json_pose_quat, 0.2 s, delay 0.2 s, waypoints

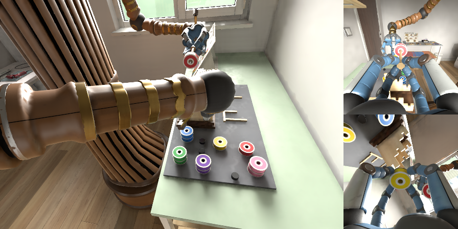R 479 -203 257, -4 80 -59, -14 58 80, 53, tips 0 -37 178, 36 0 178, 0 36 178, -36 0 179. L 441 34 337, -5 -100 2, -70 5 71, 16, tips 0 18 178, 18 0 178, 0 -18 178, -18 0 178. Base. Camera 470 -690 602, -17 73 -66, 99 13 -11
{"right": {"position": [0.479, -0.203, 0.257], "rotation": [0.011, -0.071, 0.889, 0.452], "gripper": 0.053, "thumb": [0.000, -0.037, 0.178], "index": [0.036, 0.000, 0.178], "middle": [0.000, 0.036, 0.178], "ring": [-0.036, 0.000, 0.179]}, "left": {"position": [0.441, 0.034, 0.337], "rotation": [0.668, 0.639, -0.283, 0.257], "gripper": 0.016, "thumb": [0.000, 0.018, 0.178], "index": [0.018, 0.000, 0.178], "middle": [0.000, -0.018, 0.178], "ring": [-0.018, 0.000, 0.178]}, "base": [0.000, 0.000, 0.000]}

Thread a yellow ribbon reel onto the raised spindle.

{"right": {"position": [0.464, -0.197, 0.285], "rotation": [0.013, -0.042, 0.836, 0.547], "gripper": 0.038, "thumb": [0.000, -0.026, 0.173], "index": [0.018, -0.001, 0.171], "middle": [0.001, 0.021, 0.172], "ring": [-0.018, 0.000, 0.171]}, "left": {"rotation": [0.669, 0.638, -0.283, 0.257], "gripper": 0.001, "thumb": [0.000, 0.004, 0.170], "index": [-0.004, 0.000, 0.164], "middle": [0.002, 0.004, 0.164], "ring": [0.004, -0.002, 0.164]}, "base": [0.000, -0.001, 0.000]}
